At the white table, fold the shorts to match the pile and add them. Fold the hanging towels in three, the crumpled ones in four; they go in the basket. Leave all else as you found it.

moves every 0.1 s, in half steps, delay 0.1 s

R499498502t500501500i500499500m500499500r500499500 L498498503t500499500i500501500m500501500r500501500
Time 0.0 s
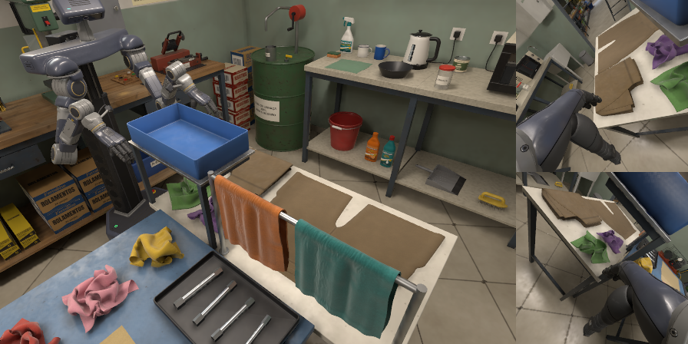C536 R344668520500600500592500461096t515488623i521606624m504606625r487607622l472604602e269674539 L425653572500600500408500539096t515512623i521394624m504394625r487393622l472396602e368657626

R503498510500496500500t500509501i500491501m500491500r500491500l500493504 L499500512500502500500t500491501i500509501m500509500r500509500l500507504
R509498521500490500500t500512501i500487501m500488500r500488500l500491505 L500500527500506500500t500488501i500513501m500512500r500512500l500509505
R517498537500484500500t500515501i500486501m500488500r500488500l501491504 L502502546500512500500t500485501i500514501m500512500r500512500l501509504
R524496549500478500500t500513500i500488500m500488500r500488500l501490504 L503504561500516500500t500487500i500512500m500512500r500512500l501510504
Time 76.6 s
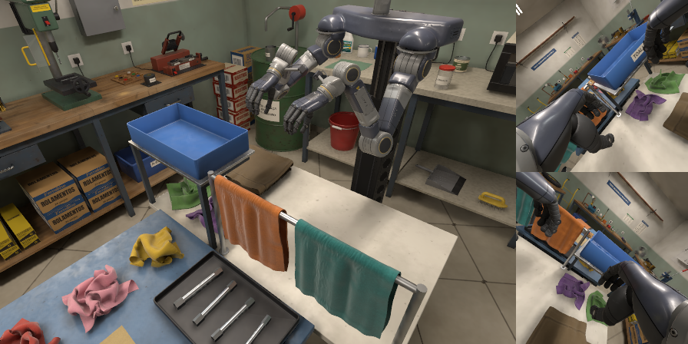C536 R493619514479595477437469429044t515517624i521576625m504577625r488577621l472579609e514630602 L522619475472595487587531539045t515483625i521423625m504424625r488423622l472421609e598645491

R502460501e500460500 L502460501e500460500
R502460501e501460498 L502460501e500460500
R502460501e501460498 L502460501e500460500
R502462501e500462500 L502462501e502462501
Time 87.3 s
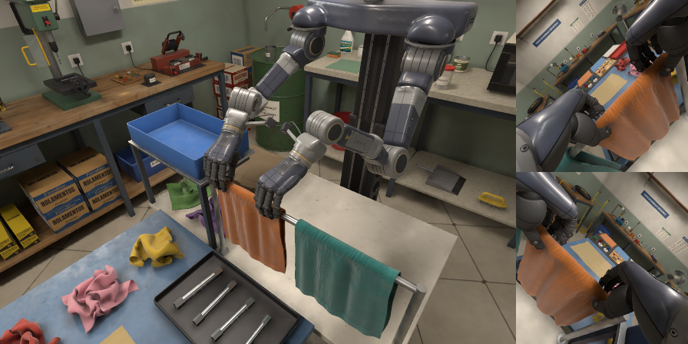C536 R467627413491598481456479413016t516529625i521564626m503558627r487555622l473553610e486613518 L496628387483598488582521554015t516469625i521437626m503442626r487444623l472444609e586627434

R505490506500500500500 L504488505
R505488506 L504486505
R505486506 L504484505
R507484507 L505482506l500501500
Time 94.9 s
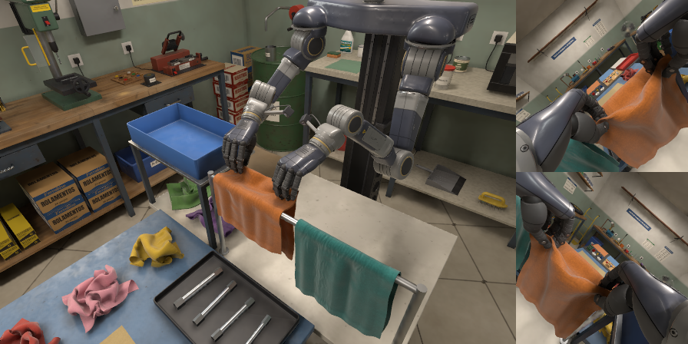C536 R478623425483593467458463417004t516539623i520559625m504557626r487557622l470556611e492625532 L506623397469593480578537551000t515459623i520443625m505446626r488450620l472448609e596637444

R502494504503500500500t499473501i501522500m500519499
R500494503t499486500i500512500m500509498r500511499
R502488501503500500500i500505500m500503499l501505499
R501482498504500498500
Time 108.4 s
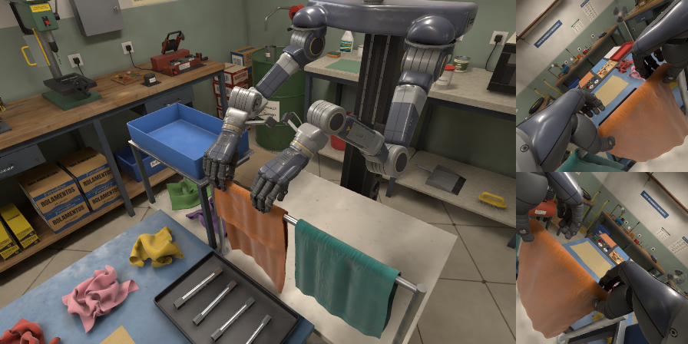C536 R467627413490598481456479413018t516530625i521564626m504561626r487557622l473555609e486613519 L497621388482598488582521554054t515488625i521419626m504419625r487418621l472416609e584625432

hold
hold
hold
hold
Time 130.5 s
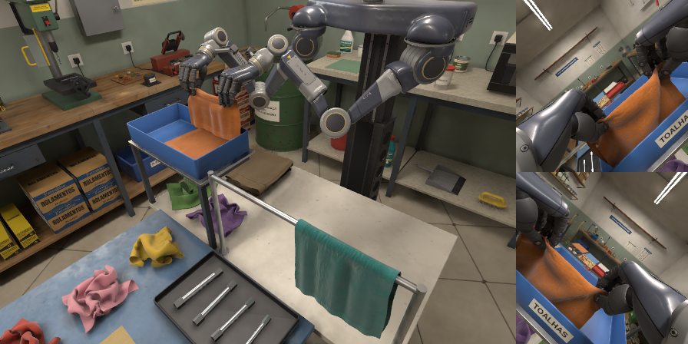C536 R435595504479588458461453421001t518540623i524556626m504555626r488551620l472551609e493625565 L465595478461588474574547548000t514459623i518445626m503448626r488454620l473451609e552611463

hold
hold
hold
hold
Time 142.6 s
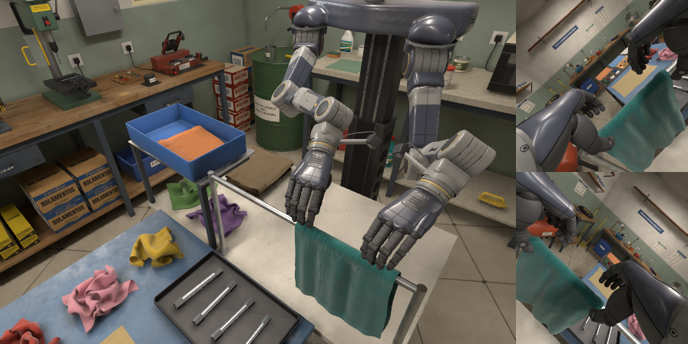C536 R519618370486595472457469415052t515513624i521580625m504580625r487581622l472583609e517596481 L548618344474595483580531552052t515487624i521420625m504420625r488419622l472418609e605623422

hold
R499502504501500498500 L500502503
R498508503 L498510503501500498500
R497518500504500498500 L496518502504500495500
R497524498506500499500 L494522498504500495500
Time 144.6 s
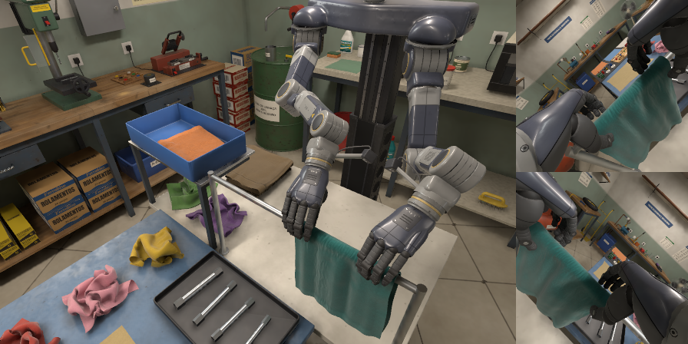C536 R518627368489597479456476413042t515518624i521575625m504575625r488576622l472576609e520594480 L547627342479597487581525553041t515481624i521425625m504425625r488425622l472425609e604624422

Rt500504500i500495500m500495500r500495500l500494500 Li500505500m500505500r500505500l500505500
Rt500504500i500495500m500495500r500495500l500495500 Lt500496500i500505500m500505500r500505500l500505500
Rt500504500i500495500m500495500r500495500l500495500 Li500505500m500505500r500505500l500505500
Rt499505500i500495500m500495500r500495500l500495500 Lt500496500i500506500m500505500r500505500l500505500
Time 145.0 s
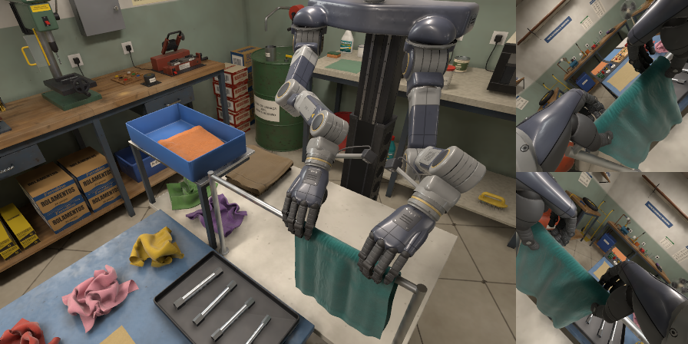C536 R518627368489597479456476413031t516523624i521569625m504568625r488569622l472569609e520594480 L547627342479597487581525553030t515477624i521432626m504432625r488431622l473432609e604624422

Rt499505500i500495500m500495500r500495500l500495500 Lt500496500i500506500m500505500r500505500l500505500
Rt500505500i500494500m500495500r500495500l500495500 Lt500496500i500507499m500505500r500505500l500505500
Rt500505500i500493500m500495500r500495500l500495500 Lt500496500i500508499m500505500r500505500l500505500
Rt500505500i500492500m500494500r500495500l500495500 Lt500496500i500503499m500505500r500505500l500505500
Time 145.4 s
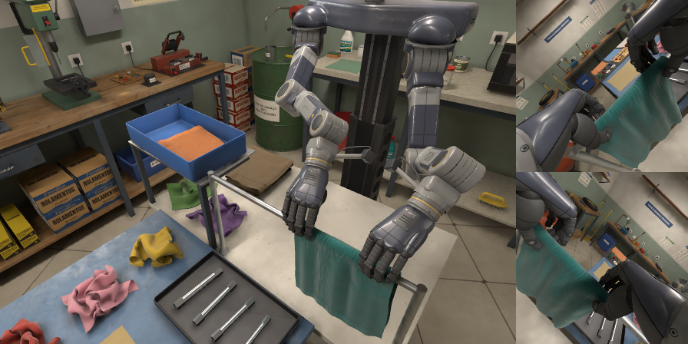C536 R517627368489597479456476413022t515528625i521566626m504563626r488562622l472562609e520594480 L547627342479597487581525553021t515473624i521435626m504438625r488438622l472438609e604624422

Rt500506500i500496499m500494500r500495500l500495500 Lt500495500m500505500r500505500l500505500
Rt500507499m500493499r500495500l501495500 Lt500495500m500506500r500505500l500505500
Rt500505499i500492498m500496498r500493500l501496500 Lt500494500m500507499r500505500l500505500
Rt500509498i500489498m500495498 Lt499493500m500503499r500506500l500505500
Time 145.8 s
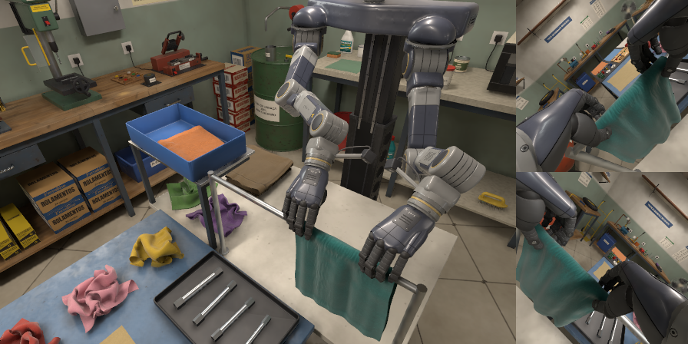C536 R517627368489597479456476413019t515529625i521566627m504560627r487558622l472556609e520594480 L547627342479597487581525553018t516470625i521435626m504440627r488443622l472445609e604624422

Rt501514496i499487497m501494497r501496498 Lt500494499i500504499m500504498r500503499l501499500
Rt501516495i499486496r501495498l500499500 Lt500489497i499508499m500506498r500504499l501499500
Rt501516495m501494497 Lt501484495i499510498m500508497r501505498
Rr500496499 Lr501504498
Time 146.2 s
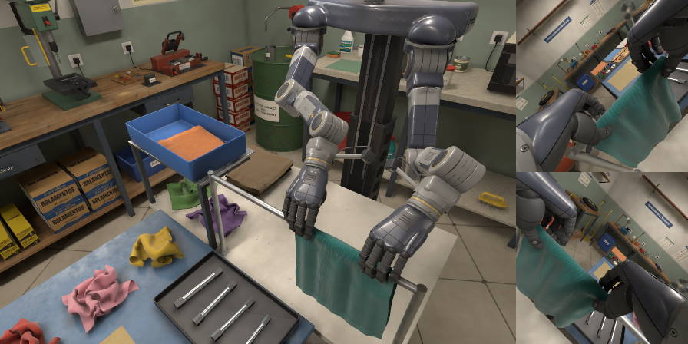C536 R517627368489597479456476413017t516529625i521564627m504560626r487557623l473554609e520594480 L547627342479597487581525553017t515470625i521436626m504441627r487444623l473445609e604624422

Lr501505498
Rm500494498 Lr500504498
Rr501496498
hold
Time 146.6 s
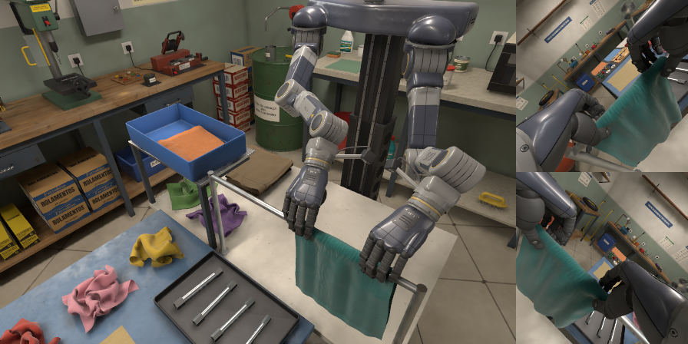C536 R517627368489597479456476413017t516529625i521563627m504560626r487557623l473554609e520594480 L547627342479597487581525553016t516469625i521436626m503441627r487444623l473445609e604624422

hold
hold
R504496508r500497499 L503496507
R504494508 L503492507
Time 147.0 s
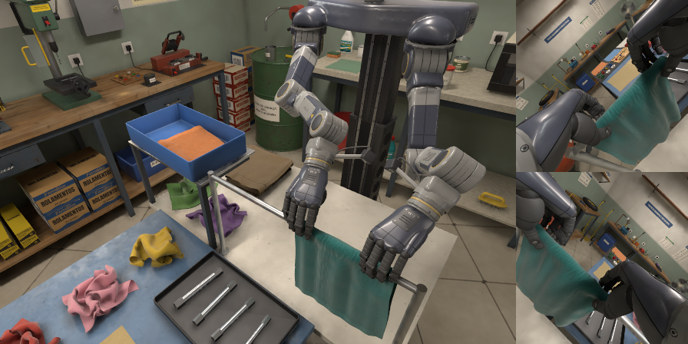C536 R517627368489597479456476413017t516529625i521564627m504560626r487557622l473554609e520594480 L547627342479597487581525553016t516469625i521436626m503441627r487444623l473445609e604624422

R506490509 L503490507m501508497
R506488509 L504488508
R506486509 L504486508
R506484509 L504484508
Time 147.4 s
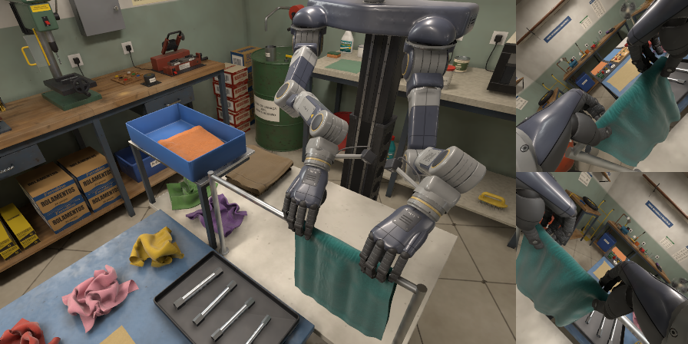C536 R517627368489597479456476413017t516529625i521564627m504559626r487557622l473554609e520594480 L547627342479597487581524553016t516470625i521436626m504441627r487444623l473446609e604624422

R507482510 L506480509
R507478510 L506478509
R507478510 L505476511t500484495i500510497
R507474510 L505476511497498500500
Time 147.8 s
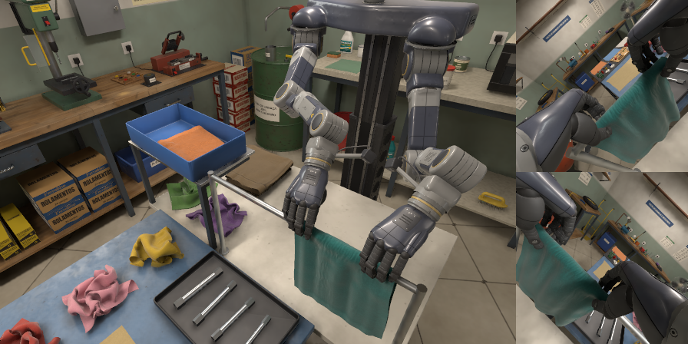C536 R517627368489597480456477413017t516529625i521564627m504559626r487556622l473554609e520594480 L547627342480597488581524553016t517470625i521436626m504441627r487444623l473446609e604623422

R507474510r501497499 L505474511
R509474511 L505474511
R507474510 L505476511
R506482509 L506484509
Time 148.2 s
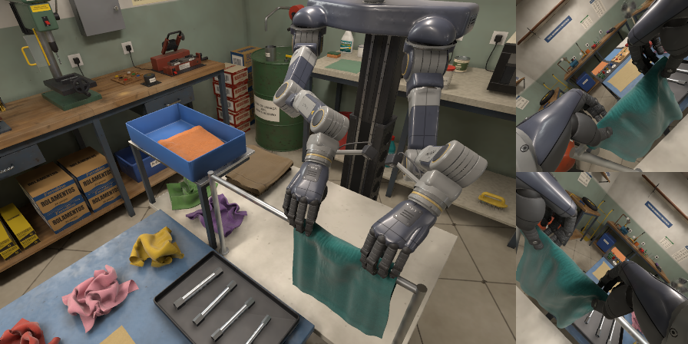C536 R518624368489597478456476413013t517532624i521561626m504558626r488554622l473554609e519594480 L547624343480597487581524553016t517469625i521437626m504440628r487446622l473446609e604623422

R501496506t500508498 L502496504
R498498499 L498500499t500493498
R498498499 L498498499
R500494503r500499500l500499500 L500494503
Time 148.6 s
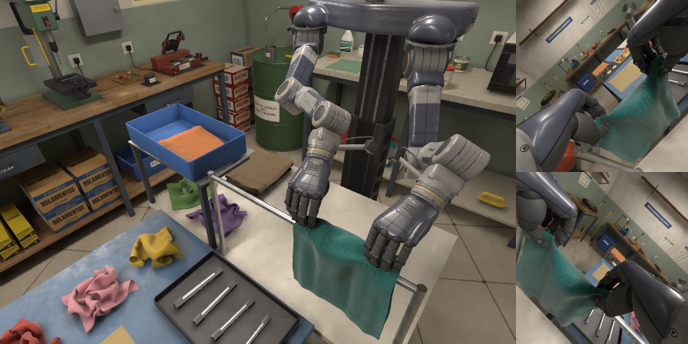C536 R518622369489597479456476413004t516537623i521556625m504556625r488553621l473554609e520593480 L548622343480597487581524553002t516461623i521442625m504445625r487448621l473446609e604622421

R501490506 L501490506l500501500
R500490507t500508498 L501490506
R501492506
Rm500497499r500499500
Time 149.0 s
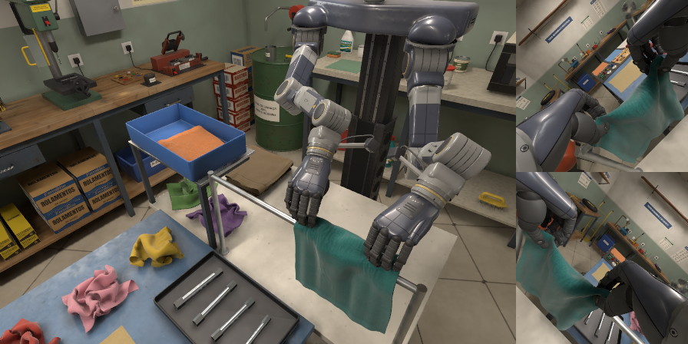C536 R519621369489597479456476413003t516538623i521556625m504556625r488553621l473553609e519593480 L548621343480597487581524553002t516461623i521442625m504445625r487448621l473446609e604622420

Ri500493498 L500496503
Rt500508497l500499500
hold
Rm500496498r500499500
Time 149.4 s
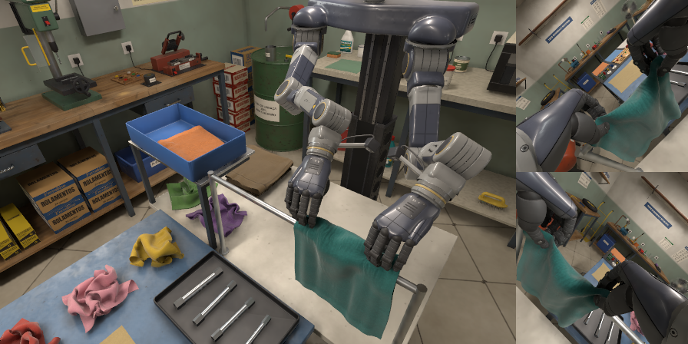C536 R519621369489597479456476413003t517538624i521556625m504556625r488552621l473552609e519593480 L548621343480597487581524553002t516461623i521442625m504445625r487448621l473447609e604622420

Ri499493498
Rm500497499
hold
Rr500499500
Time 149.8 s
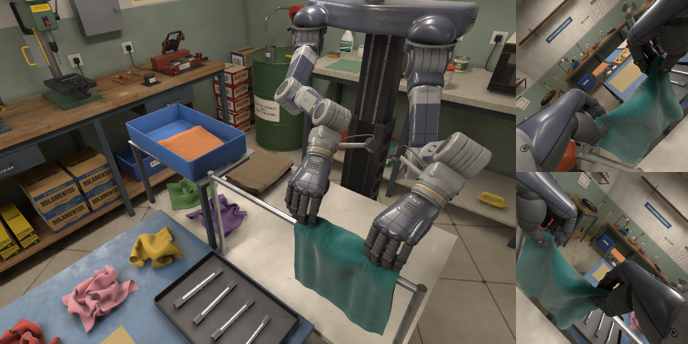C536 R519621369489597479456476413003t516537624i521556625m504555625r488551621l473552609e519593480 L548621343480597487581524553002t516461623i521442625m504445625r487448621l473447609e604622420

hold
Rt500510497
hold
Rm500497499r500499499
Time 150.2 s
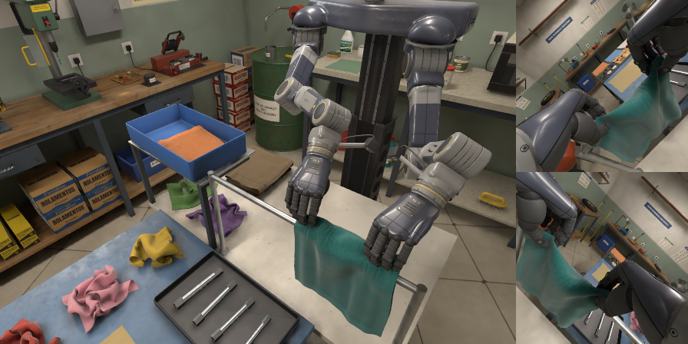C536 R519621369489597479456476413003t516537624i521556625m504555625r488550622l473552609e519593480 L548621343480597487581524553002t516461623i521442625m504445625r487448621l473447609e604622420

Ri500493498
Rl500499500
hold
Rm501497499r500501500
hold
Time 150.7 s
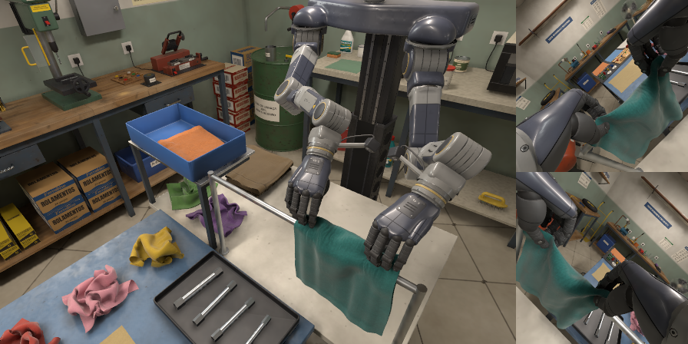C536 R519621369489597479456476413003t517537624i521555626m504554625r488550621l472551609e519593480 L548621343480597487581524553002t516461623i521442625m504445625r487448621l473447609e604622420

hold
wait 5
R503498510t500514496i499491497m500496498 L503498507t500490496i500506498m500505498
R508498516497500500500t501522492i499487495m500493497r500499500 L506498512499500502500t501482493i500510497m500507497r501502500
R513500519494500501500t502527488i499484493m500492496 L511498515498500503500t502477490i499512495m500509496r501502499
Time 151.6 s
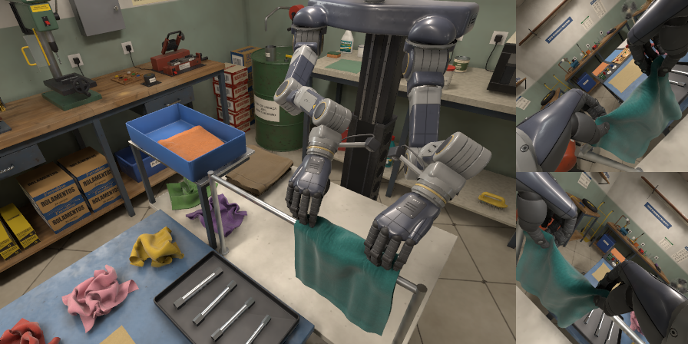C536 R519621370489597478456476413003t517537624i521555626m504554625r488550621l472551609e519593480 L548621344480597487581524553002t516460623i521442625m504446625r487448621l473447609e604622420

R516500522496500502500t502527488i498483493m500491496r500498499l500499500 L514498518496500505500i499512495
R518500526495500504500e486516512 L515500521496500505500t502477489i499513495m501509496r500501499l500501500
R518502526493500503500 L516502522495500506500
R518504526493500503500t503527488i501482493l500499500 L516504522495500506500l500501500
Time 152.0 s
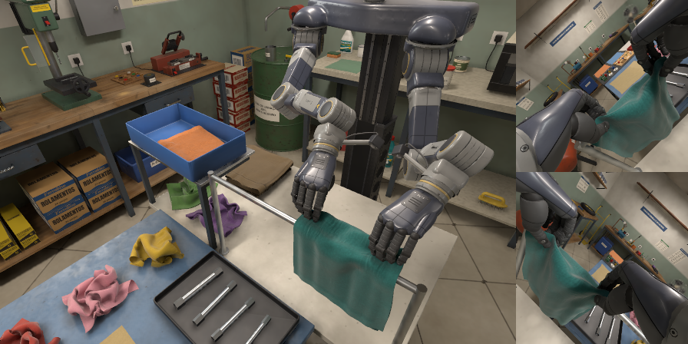C536 R523621374487596474457471415002t515538624i518556626m503554625r488549620l472550609e516598483 L551621347476596484580529553000t516459623i521442625m503446625r488450620l473447609e606625424

R518506526492500504500 L515506521495500506500i499514495m501509496
R517506525492500504500m501491496 L516506519495500506500
R515506523493500503500i498481492 L514506518495500506500l500501500
R512506518495500504500t502528487 L512504514496500505500t502477489
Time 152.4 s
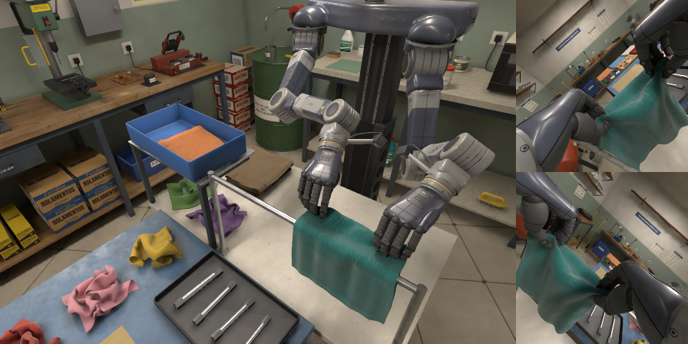C536 R526622378484594469458465416002t517538624i522556626m503554626r488549620l472549609e514604486 L554623350471594480578535552000t516459623i520443625m503447626r488450620l473448609e608630429

R509504514496500502500 L507504510498502503500i500514494
R506500509 L504502508
R501500506 Lm501510495
hold
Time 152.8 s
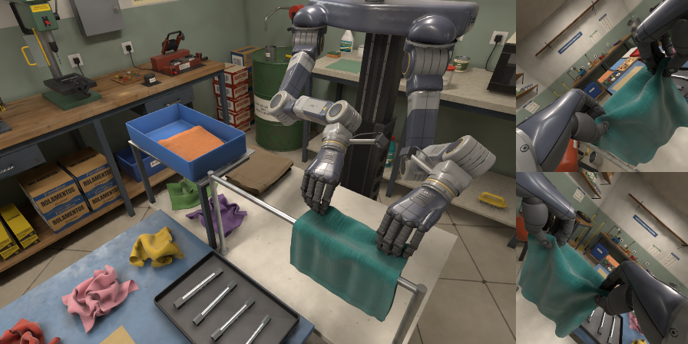C536 R528623380483593467458463417001t515538624i516556626m503553626r488549620l472549609e514607488 L556624352469593479578537551000t516459623i520443625m503447626r488450620l472449609e609632433

hold
Lm502509496
hold
Rt504527488
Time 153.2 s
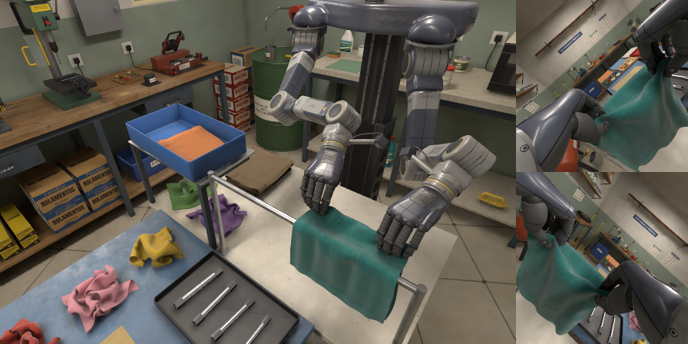C536 R528624380483593467458463417001t515538624i516556626m503553626r488549620l472549609e514607488 L556624352469593479578537551000t516459623i520443625m503447626r488450620l472449609e609632432

R500496503t503517493i503488496m501499498r500507502l498506502
R500494503t501495499i504507500m501513500r500516502l497520503 Lt502476489
R501494506t500477500i503526500m501525500r500526502l499528501
R501494506501500498500t499473501i502523500r500526500l502526498
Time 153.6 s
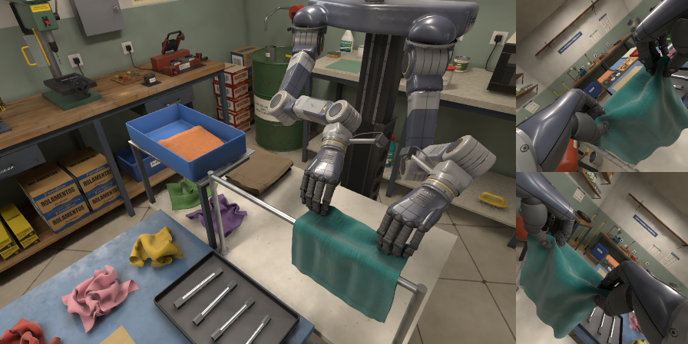C536 R528623380483593467458463417009t516536623i519559626m504561625r488560622l469562612e514607488 L556624352469593479578537551000t516459623i520442625m504447626r488450620l472449609e609632432

R501494506503500500500i501518499m500516500
R502492504t500492500i501506499m500506500l502507498 Li500515494
R500488503503500500500
R499482502504500498500
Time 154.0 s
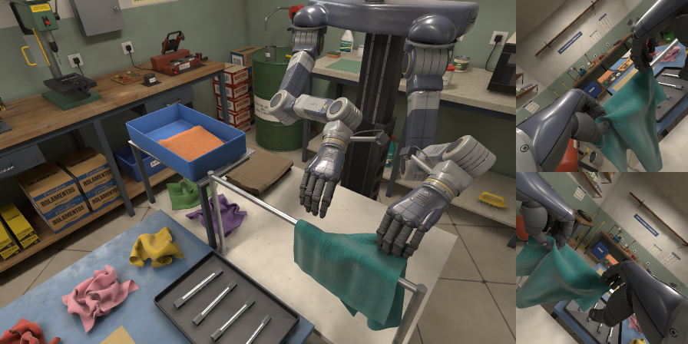C536 R528622380484593468458464417054t515512624i521582625m504581626r488582622l472583609e514606488 L556624352469593479578537551000t517459623i521442625m504447626r488450620l472449609e609632432

R496478499505500496500i500499500 Lm501510495
R491478496506500495500
R488484489507500497500
R485492484507500497500
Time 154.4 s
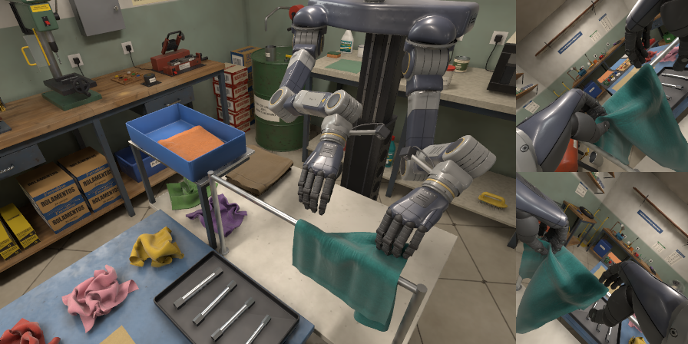C536 R527618379486595472457469415054t515512624i521581625m504581626r488582622l472584609e515602485 L556624352469593479578537551000t517459623i521442625m504447626r488450620l472449609e609632432

R480496480505500496500
R475498477504500498500
R476498475504500498500
R476498478504500498500
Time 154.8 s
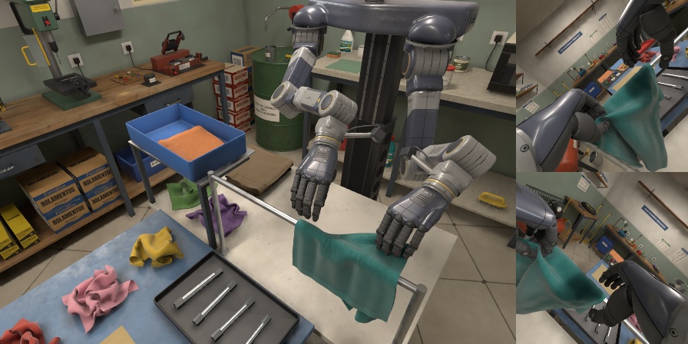C536 R522618374488597477457474414054t515512624i521581625m504581626r488582621l472584609e516597482 L556624352469593479578537551000t517459623i521442625m504447626r488450620l472449609e609632432

R483504483504500498500
R487512488504500498500
R490516493504500498500
R492516497
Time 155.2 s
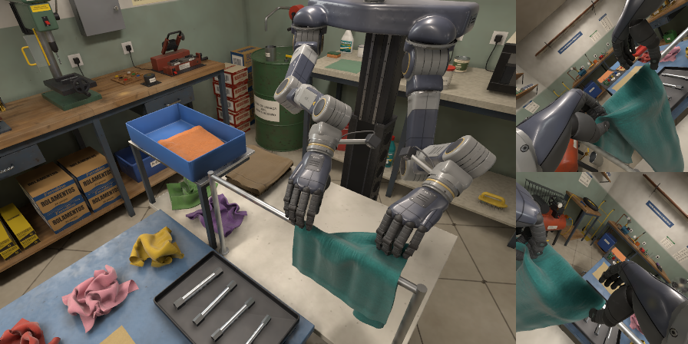C536 R519620370490598481456478413054t515512624i521581625m504581626r488582621l472584609e519592479 L556624352469593479578537551000t517459623i521442625m504447626r488450620l472449609e609632433

R497510500
R498508503
R499510504497500500500
R499514504
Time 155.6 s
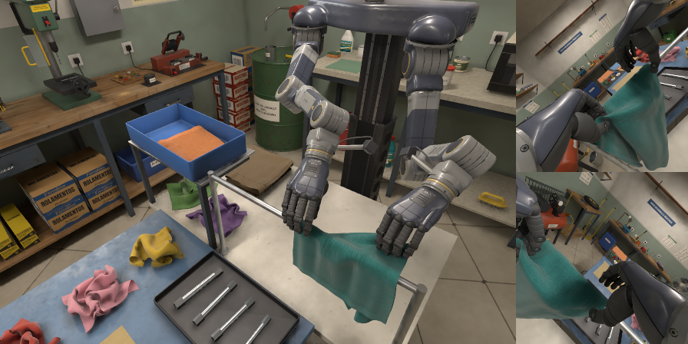C536 R518623369490598481456479413054t515512624i521581625m504581626r488582621l472584609e520591479 L556624352469593479578537551000t517459623i521442625m504447626r488450620l472449609e609632433

R499516502497500500500
R499516502496500502500
R498512503
R499508504
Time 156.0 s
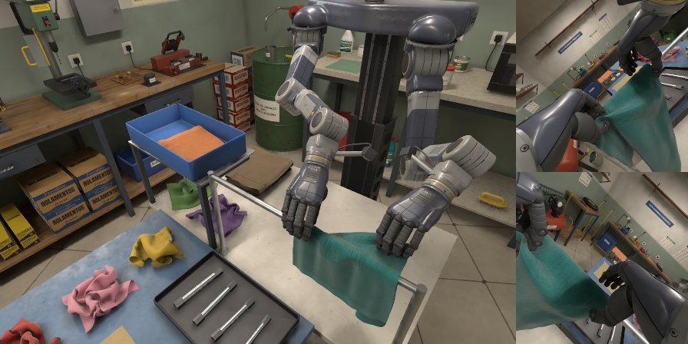C536 R518626368489597479456476413054t515512624i521581625m504581626r488582621l472584609e520593480 L556624352469593479578537551000t517459623i521442625m504447626r488450620l472449609e609632433

R499504504
hold
hold
hold
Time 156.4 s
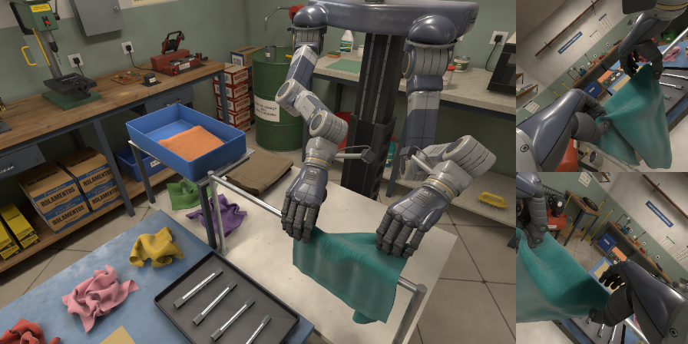C536 R517627368489597479456476413054t515512624i521581625m504581626r488582621l472584609e520594480 L556624352469593479578537551000t517459623i521442625m504447626r488450620l472449609e609632432

hold
hold
Rt500504500i500496500m500495500r500496500l500495500
Rt500505500i500495500r500495500l500494500
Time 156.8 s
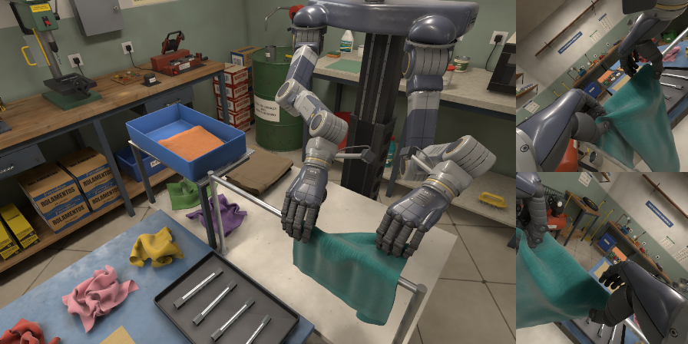C536 R517627368489597479456476413054t515512624i521581625m504581626r488582621l472583609e520594480 L556624352469593479578537551000t517459623i521442625m504447626r488450620l472449609e609632432

Rt500505500i500495500m500494500r500495500l500494500
Rt500504500i500495500m500494500r500495500l500494500
Rt500504500i500495500m500494500r500495500l500494500
Rt500504500i500495500m500494500r500495500l500494500
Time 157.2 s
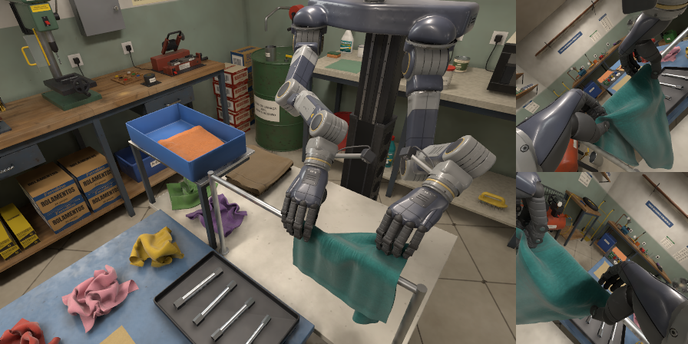C536 R517627368489597479456476413040t515518624i521574626m504573626r488575622l472575609e520594480 L556624352469593479578537551000t517459623i521442625m504447626r488450620l472449609e609632433

Rt500504500i500495500m500494500r500495500l500494500
Rt500504500i500494500m500494500r500495500l500495500
Rt500504500i500494500m500494500r500495500l500495500
Rt500505500i500494500m500494500r500495500l500495500
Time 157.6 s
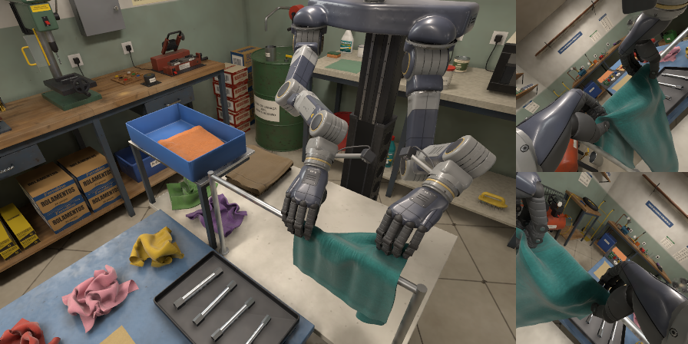C536 R517627368489597479456476413029t515523624i521567626m504565626r488569622l472568609e520594480 L556624352469593479578537551000t517459623i521442625m504447626r488450620l472449609e609632433

Rt500505500i500494500m500494500r500495500l500495500
Rt500505500i500493499m500494499r500495500l500495500
Rt500505500i500492499m500493499r500495500l500495500
Rt500506500i500496499m500493499r500495500l501495500
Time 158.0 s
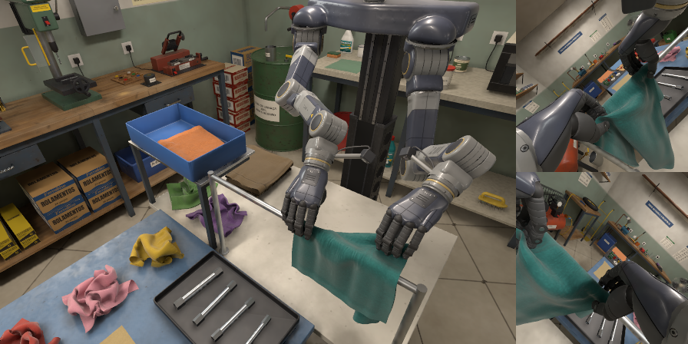C536 R517627368489597479456476413021t515527625i521564626m504561626r488562622l472561609e520594480 L556624352469593479578537551000t517459623i521442625m504447626r488450620l472449609e609632432

Rt500507500m500497499r500495500l501495500
Rt500507498i499493498m500496498r500492500l500495500
Rt500511497i499490498m500493497r500493500l500496500
Rt500515496i499487497m500492497
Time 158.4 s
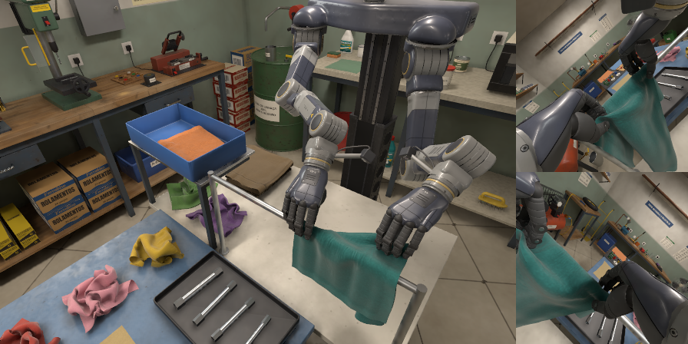C536 R517627368489597479456476413019t516528625i521564626m504560627r487556623l472555609e520594480 L556624352469593479578537551000t517459623i521442625m504447626r488450620l472449609e609632433

Rr501496498
Rr501495498
Rt501516496r501496498
Rm501492497
